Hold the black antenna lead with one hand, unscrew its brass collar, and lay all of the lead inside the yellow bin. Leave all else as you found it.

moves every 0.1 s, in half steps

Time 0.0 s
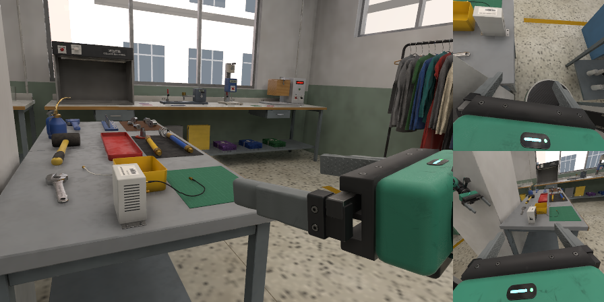C513 R517519315437515576577495564110e517485190 L396529337565573518526501403110e311491249

R497498500 L497500500
B500498502
B502493507
B504486515
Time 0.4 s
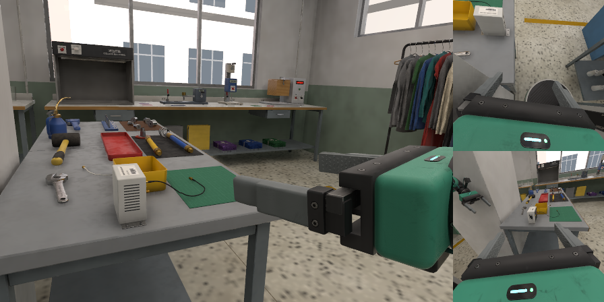C513 R517518316436515575576495565110e518485191 L396530337565573519527501404110e312491248

B506479522
B508472529
L504498499 B510465536
B512459543
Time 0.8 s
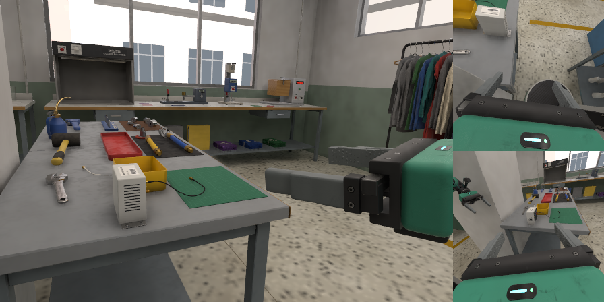C513 R524518325429515569569495572110e535485199 L401529334563573525536501407110e324491238

B514453549
B516448554
B517444558
B519440563
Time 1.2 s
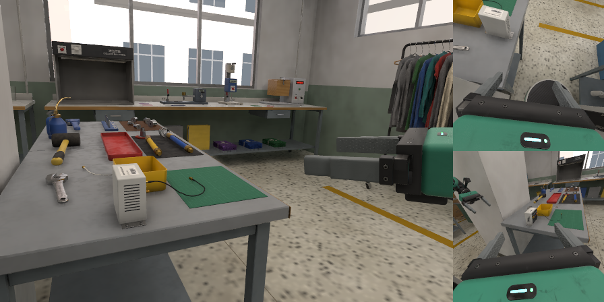C513 R534518341419515556556495582110e564485218 L412529330558573535551501414110e350491223

B520437567
R501500501 B521434569
B522432571
B522431572
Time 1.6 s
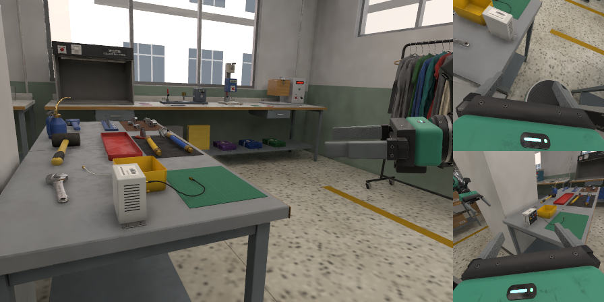C513 R543519364409515538538495592110e597485249 L426529327549573547568502426110e386491211

B522431573
B522431573
B522432572
B521434569
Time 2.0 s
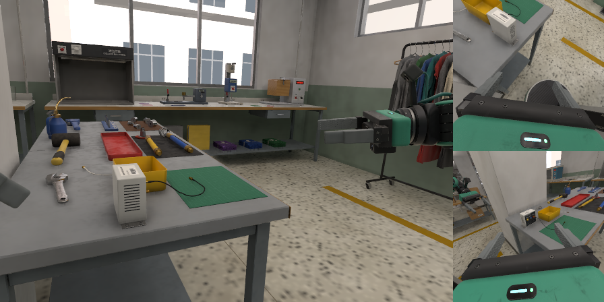C513 R546519389403515518517495598110e624485289 L440529328538573556582502443110e427491205

B521436567
B519440563
B518444559
B516448555
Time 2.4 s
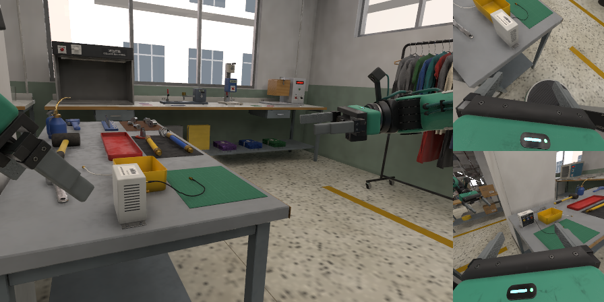C513 R545519411401515499499495600110e640485328 L451529331527574562591502459110e462491208

B514452550
B512458543
B511464537
B508471530
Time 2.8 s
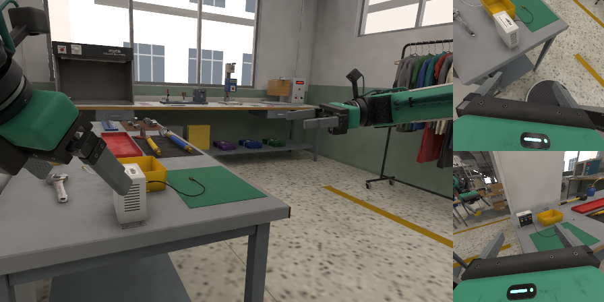C513 R542519426402514487486496599110e647485357 L459529335519574565596502471110e487491214

B506478524
B504485517
B502492509
hold
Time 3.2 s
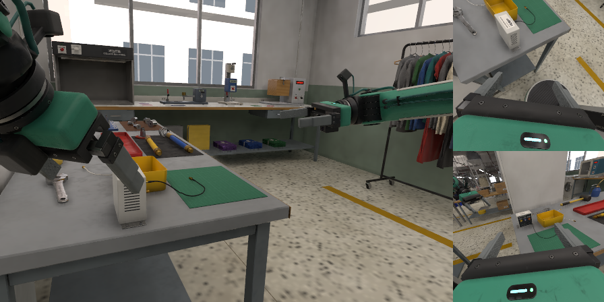C513 R540519430403515483482496598110e649485368 L461529335516574566597501475110e496491217

hold
hold
hold
hold
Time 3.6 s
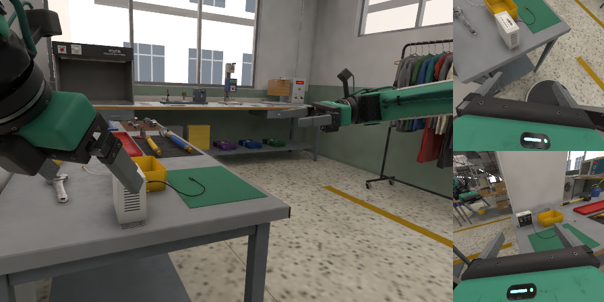C513 R540519430403515483482495598110e649485368 L461529335516574566597501475110e496491217

R500502500 L500502500
R499512499e500514500 L499512499e500514500
R499526496e500528500 L499528496e500528500
R499538496e500540500 L499540496e500540500
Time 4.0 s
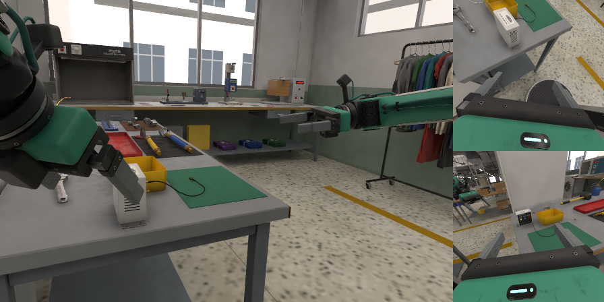C513 R540523429403515483482495598110e648488368 L461534335516574566597501475110e496494217

R499548499e497546500 L499550499e500542500
R500552500e494546500 L500552500e500542500
R500542500e499542499 L500542500e500540500
R499536499e501540501 L499536499e500540500
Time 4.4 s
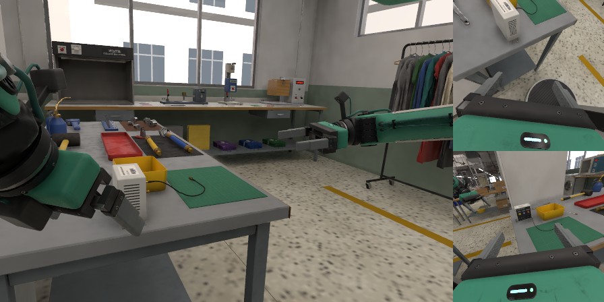C513 R540533430403515483482496598110e648498368 L461544335516574566597501475110e496503217

R500540497e500540500 L500540497e500542500
R500542497e500542500 L500542497e500542500
R499538499e500542500 L499540499e500542500
R499536499e501540501 L499538499e500542500
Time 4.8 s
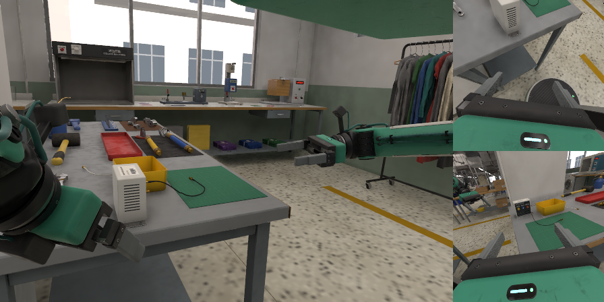C513 R540542429403515483482495598110e648507368 L461553335516574566597501475110e496512217

R500540500e501540501 L499540499e500542500
R501542499e500542500 L500542497e500542500
R500534497e503540500 L500536500e500542500
R499522499e506534500 L500524500e500538500
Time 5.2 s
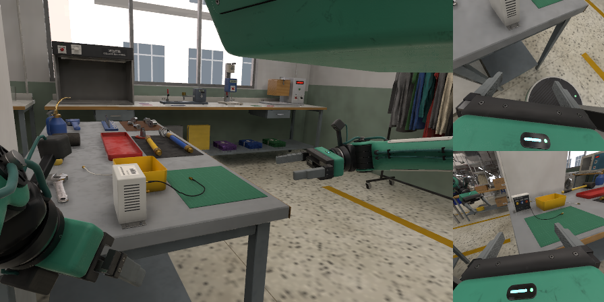C513 R540550429403515483482495598110e648516368 L461561335516573566597501475110e496521217

R499510499
L500502497
R500498497
hold
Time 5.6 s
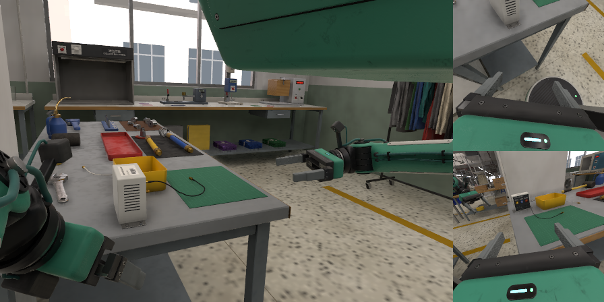C513 R540551430403515483482495598110e648518368 L461562335516574566597501475110e496524217

hold
R483494496500498497485 L499486514498504507485
R466488496500496494470 L500470533495510513470
R453482497503494492500 L501456548494514517500
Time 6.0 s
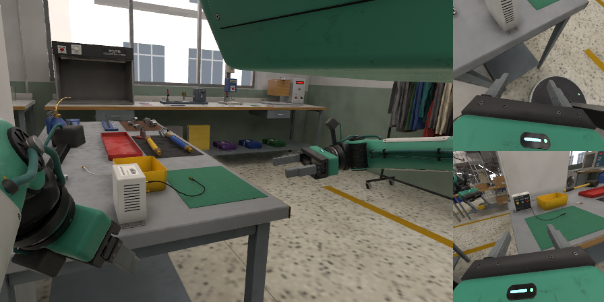C513 R535549429403517481480496598080e648518370 L461558340515576563595507470080e494527221

R444482495502494490486 L500452557493516520481
R434482493503494489500 L503446568493518525500
R430482491503492489485 L504444575492520527485
R431486493502492487500 L505446577492520527500e444554622
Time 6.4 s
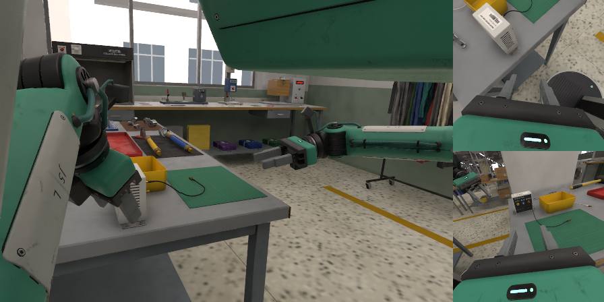C513 R521546428406525476474496597051e645517381 L462546355508581557587522457051e484538239

R432490494502494487500 L505452577492520524500e409538616
R431494493503494489485 L506456581492520524485e337514609
R428498493503492489500 L502462582492520527500e308490616
R425504492502492487494 L501470584492520527495e338476632
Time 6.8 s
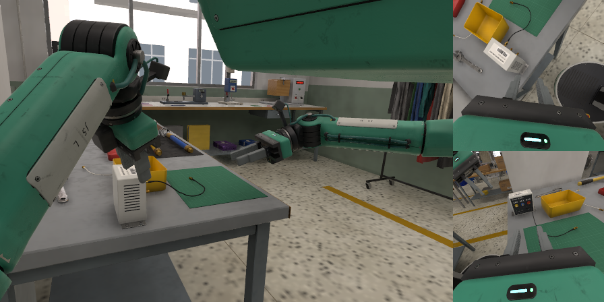C513 R506545427410534472469497595030e636519393 L463538373499586552575535443030e455542265

R422510492502492487500 L506476595490522528500e380466645
R424518491503492486500 L508482604490522528500e413458648
R427526488503492486500 L507496602490522528500e435454633
R433530489503492489500 L504512596492522527500e450454611
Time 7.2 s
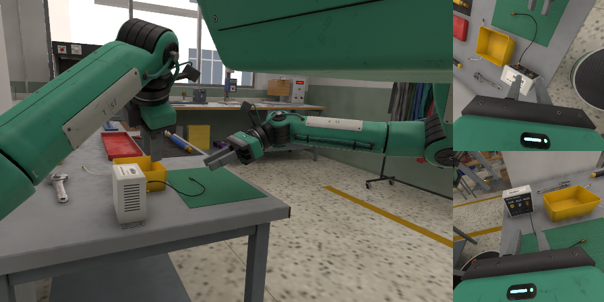C513 R489550426416543467463499593030e621522403 L465536395488588546556544430030e435534295

R443534488503492489500 L501528581492520524500e461456585
R454538488503494489500 L499540564495518521500e466460561
R465536489503496492500 L498546542496514517500e471468540
R476528489502496493500 L496542525495512513500e476476524
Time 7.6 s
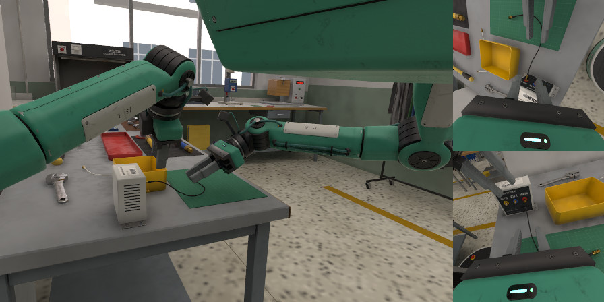C513 R480558424421549464459500591030e609526406 L464544408479587544540548422030e427525310

R489516491 L498526510e485486511
hold
R500498497
hold
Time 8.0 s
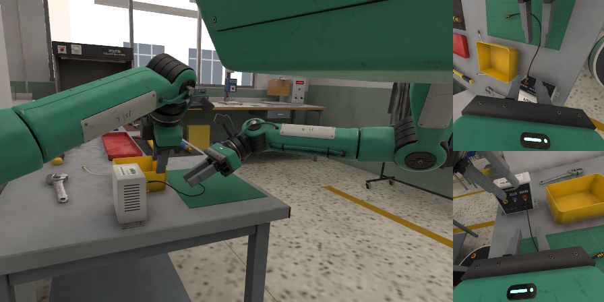C513 R479560424421550464458500591030e607526406 L464546409479588543538548421030e425523311

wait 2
R500498497
R499496496 L499498496
hold
R500498497 L500498497
hold
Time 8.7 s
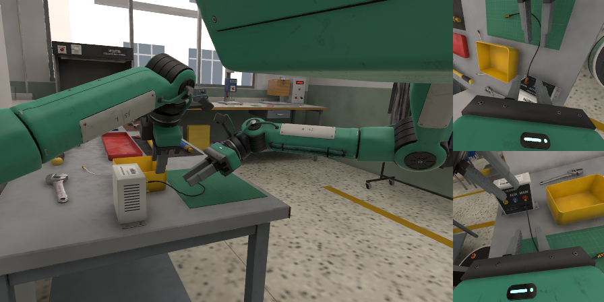C513 R479560424421550464458500591030e607526406 L464546409479588543538548421030e425523311

R500498497500500500492 L501498499501500501497
R493502495 L499500499494500497500e492488512
R485506492 L494502503485500492500e482472528
R478512488 L490506507475500488500e473456544
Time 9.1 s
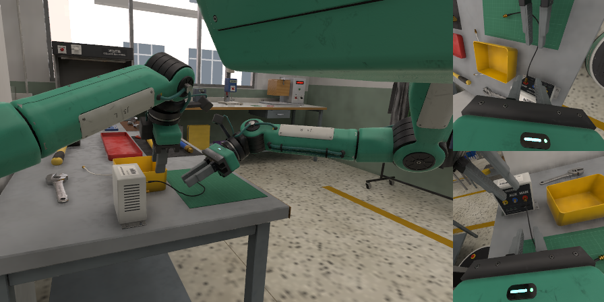C513 R477560423421550464458500591022e606527406 L464547409481590539539543419027e424521314

R471518486 L487508509465500483497e468444554
R468518483 L484508509460500480500e480450559
R468516483 L483510508456500478500
R472516485 L484512506453500478500
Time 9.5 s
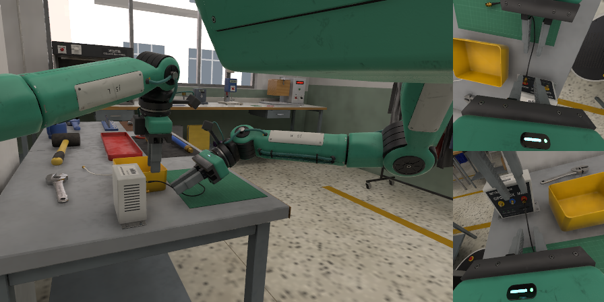C513 R470565420421550464458500591022e600529404 L460549412494599511543513411024e420511325

R475512488500500500478 L485514508451500477500e513462561
R483508491 L484516506453500475500e507448567
R493502495 L483516505454500477497e507442567
L486514502456500478500e515442567
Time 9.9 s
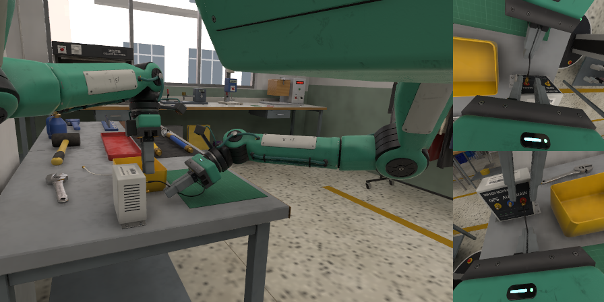C513 R467567419421550463458501591001e596531404 L457553414512596475541473413024e422501339

L490514501460500480500e525448566
L492512500465500483500e534456558
L492510500472498487500e539466551
L494504500482498492500e531476534
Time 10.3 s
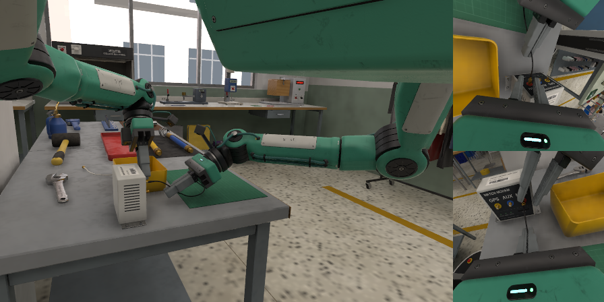C513 R467567419421550464458500591001e597530404 L455556414523584451536445425021e429492351

hold
L499498496
hold
hold
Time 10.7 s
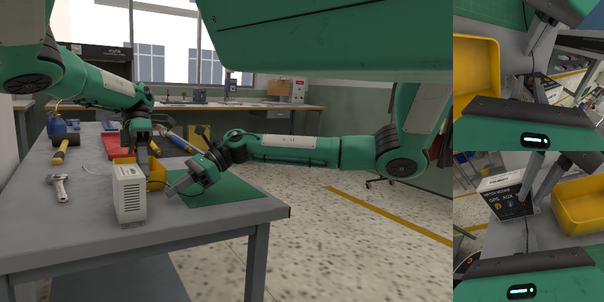C513 R467567419421550464458501591001e597531404 L455557414525582448536442426021e430491352

hold
L503502494500500500497
L505504490
L505504487
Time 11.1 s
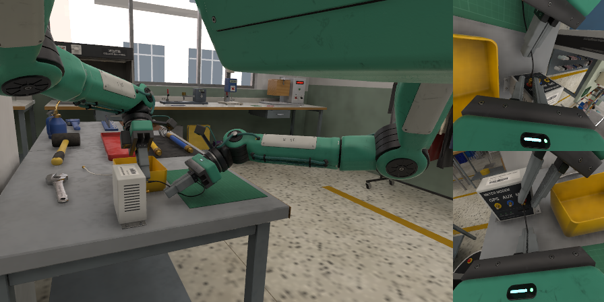C513 R467567419421550464458501591001e597531404 L456557413525582448536442426018e430492352

L506506486
L506506486
L506504489501500499482
hold
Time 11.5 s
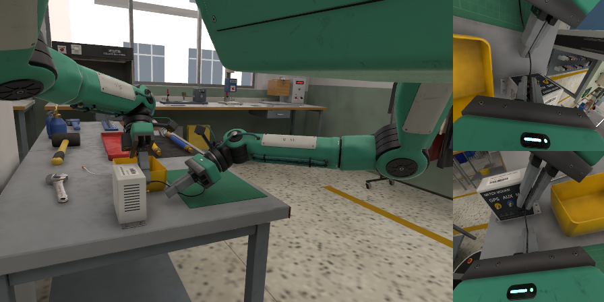C513 R467567419421550464458500591001e597530404 L456558412525582449536443426008e428493350

L502502496500500500500
hold
L502502496504500502500
L500504497525500512500
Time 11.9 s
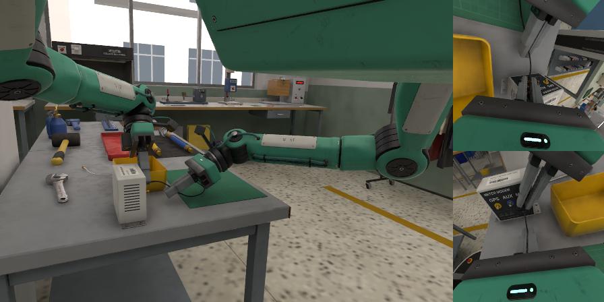C513 R467567419421550463458501591001e596530404 L456558412523584451537446425007e428493350

L499504499549500523500
L499506499564500531500
L496504498571500536500
L496504498573500536500e444512421
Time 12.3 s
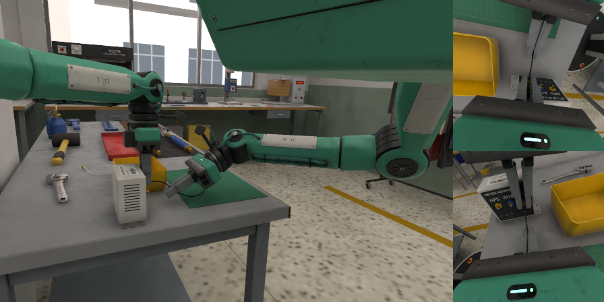C513 R467567418421550464458500591001e596531404 L456559412500600497543498410007e412493335

L496504498571500533500
L496504498567500531500
L497502500557500527511
L499502499533500516500
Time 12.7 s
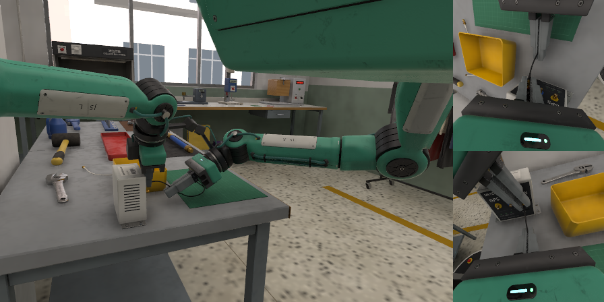C513 R467567419421550464458501591001e596530404 L456558413480588543538547421007e406498322

hold
hold
hold
L497502497
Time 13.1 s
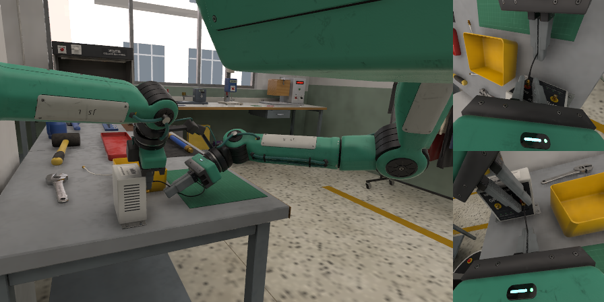C513 R467567419421550464458501591001e596530404 L456559413479588544538548421018e406498320

hold
hold
L501498499496500498500
L500500497476500489500
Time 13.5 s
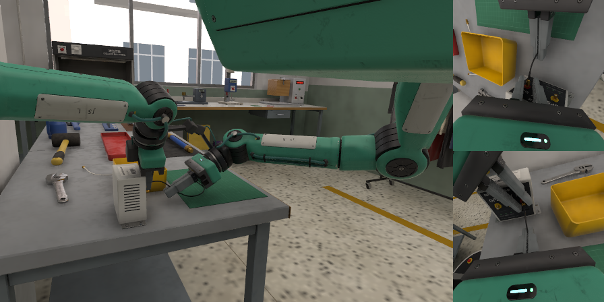C513 R467567419421550464458500591001e596530404 L456559412480589540539545420018e406498320

L502500496451500477500
L501498499436500469500
L503498497429500464500e538484571
L504496496427500464500
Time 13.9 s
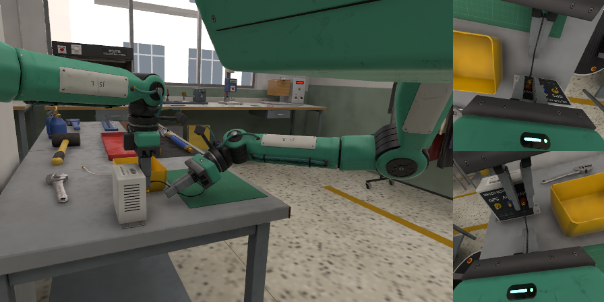C513 R467567419421550464458501591001e596530404 L456560412502600494543493410018e410494332

L506496495427500464500
L504494496432500467500
L503496494440498470482
L503496494464498481500
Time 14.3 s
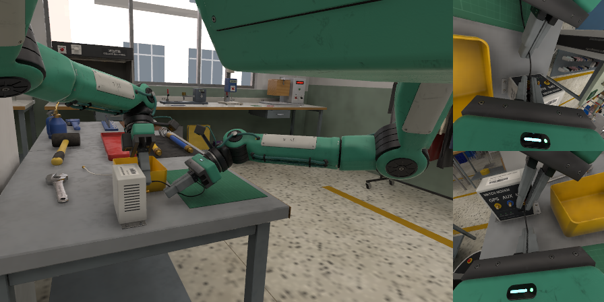C513 R467567419421550464458501591001e596530404 L457559411524583449536444426007e425492349

hold
hold
L499500499507500505500
L499500499526500514500
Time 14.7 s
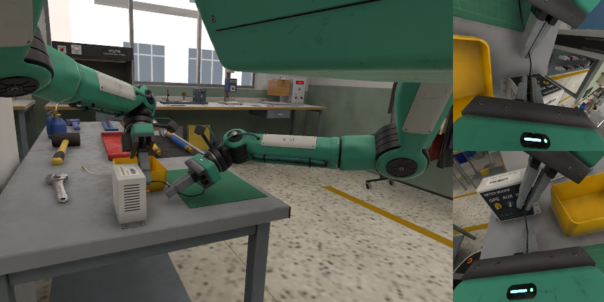C513 R467567419421550464458501591001e597530404 L457559411523584451536445425007e427492350

L497502500550500525500e433508439
L497502500564500531500
L497502500571500533500
L496500498572500534500
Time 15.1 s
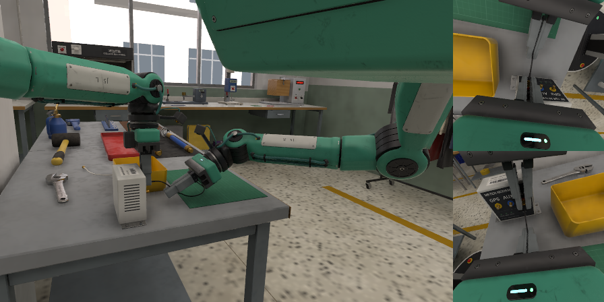C513 R467567418421550464458500591001e596531404 L456559412501600498543498410007e412493335

L496500498569500534500e461516430
L496500498565500533500
L497498497557500527511
L497498497533500516500
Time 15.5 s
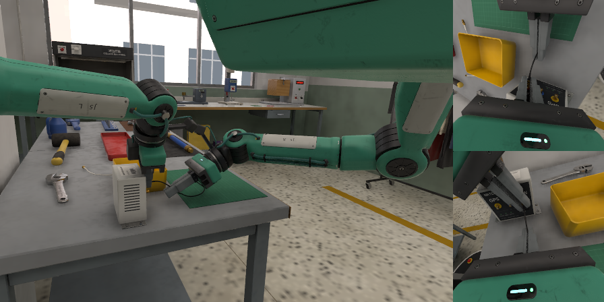C513 R467567419421550464458501591001e596530404 L456559413480588542538547420017e406497322

hold
hold
L501500499494500497500
L500500497475500488500
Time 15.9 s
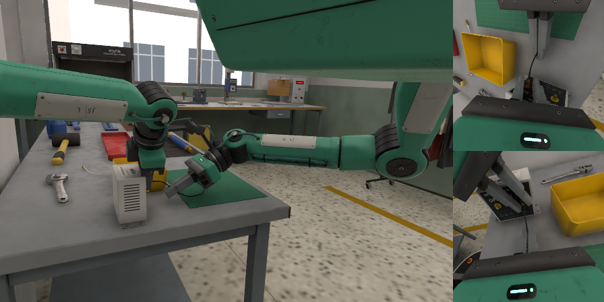C513 R467567419421550464458501591001e596530404 L456559412481589540538545419018e405497321

L502500496451498477500
L502500496436498469500
L503498497429500464500
L503496497427500464500
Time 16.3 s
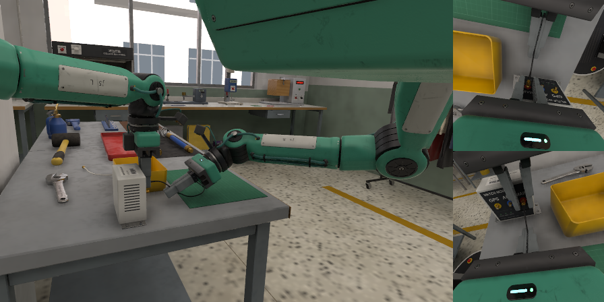C513 R467567419421550464458501591001e596530404 L456559412502600494543494410018e409492332

L504496496427500464500
L506496495431500466500
L504494496442498469482
L503496494465498483500
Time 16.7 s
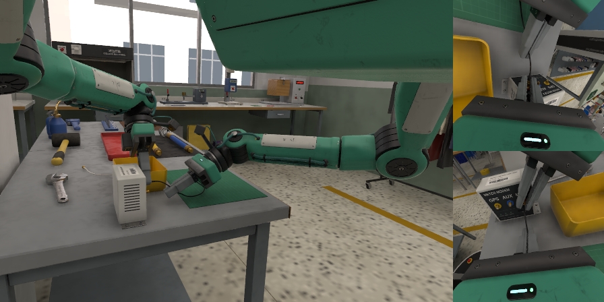C513 R467567419421550464458501591001e596530404 L457559411525583450536444425008e425491349

L499498496
hold
L499500496506500503500
L497500497526500514500
